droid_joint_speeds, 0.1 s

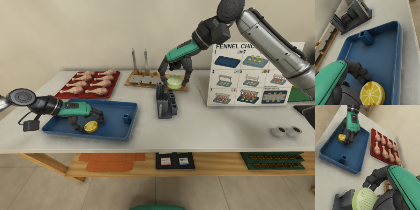R joints 86 38 -54 99 93 -83 -16, 511 -59 203, 0 0 -100, 29 96 -1, 50, tips 15 13 124, 24 77 126, 6 79 125, -10 43 56, -22 42 51. L joints 52 85 -52 114 106 -51 -42, 450 290 20, 1 0 -100, -51 86 -1, 63, tips 15 -8 124, 24 -86 125, 6 -86 125, -9 -41 66, -21 -40 59. Torso joints 197. Base. Head 0 34. Camera 167 0 426, 71 0 -71, 0 -100 0

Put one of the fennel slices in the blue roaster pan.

[0.02, -0.04, -0.01, 0.01, -0.02, 0.00, 0.06, 0.64, 0.000, 0.000, 0.000, 0.000, 0.000, 0.000, 0.000, 0.000, 0.000, 0.000, 0.000, 0.000, 0.000, 0.000, 0.000, 0.03, 0.01, 0.03, 0.01, 0.02, -0.05, 0.02, 0.33, 0.000, 0.000, 0.000, 0.000, 0.000, 0.000, 0.000, 0.000, 0.000, 0.000, 0.000, 0.000, 0.000, 0.000, 0.000, 0.000, 0.000, 0.000, 0.00, 0.00, 0.00]
